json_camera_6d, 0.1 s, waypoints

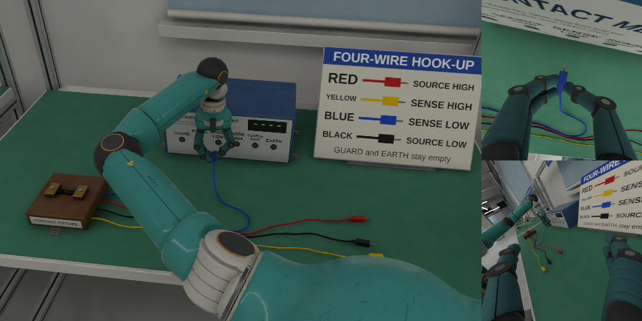R 519 58 916, -79 -31 53, 59 -13 80, 126, tips 0 -75 146, 12 74 147, -12 74 147. L -69 -15 1179, -2 78 63, 100 0 3, 5, tips 0 11 144, 12 -12 146, -12 -11 146. Base. Camera 768, 2 -80 -60
{"right": {"position": [0.519, 0.058, 0.916], "rotation": [0.179, -0.942, -0.285, 0.588, -0.130, 0.798], "gripper": 0.126, "thumb": [0.000, -0.075, 0.146], "index": [0.012, 0.074, 0.147], "middle": [-0.012, 0.074, 0.147]}, "left": {"position": [-0.069, -0.015, 1.179], "rotation": [-0.024, -0.627, 0.779, 1.000, 0.000, 0.031], "gripper": 0.005, "thumb": [0.000, 0.011, 0.144], "index": [0.012, -0.012, 0.146], "middle": [-0.012, -0.011, 0.146]}, "base": [0.000, 0.000, 0.000]}

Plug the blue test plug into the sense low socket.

{"right": {"position": [0.519, 0.058, 0.916], "rotation": [0.179, -0.942, -0.285, 0.588, -0.129, 0.799], "gripper": 0.126, "thumb": [0.000, -0.075, 0.146], "index": [0.012, 0.074, 0.147], "middle": [-0.012, 0.074, 0.147]}, "left": {"position": [-0.066, -0.021, 1.188], "rotation": [-0.009, -0.627, 0.779, 1.000, 0.011, 0.021], "gripper": 0.000, "thumb": [0.000, -0.010, 0.133], "index": [0.012, 0.006, 0.138], "middle": [-0.012, 0.005, 0.139]}, "base": [0.000, 0.000, 0.000]}
